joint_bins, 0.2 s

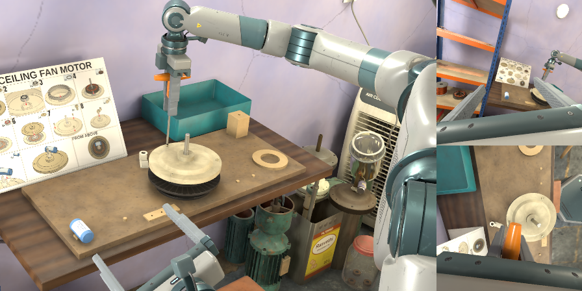R joints 77 48 -68 70 -102 98 156, 704 -453 213, 0 1 -100, -69 73 0, 23. L joints -6 20 16 144 -114 58 4, 502 202 307, 77 -63 -8, -55 -72 43, 128. Torso joints 759. Base. Camera 190 914 920, 23 -85 -48, -95 -31 10

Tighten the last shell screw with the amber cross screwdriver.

130 129 127 129 130 128 87 20 128 128 128 128 128 128 128 255 128 128 128 128
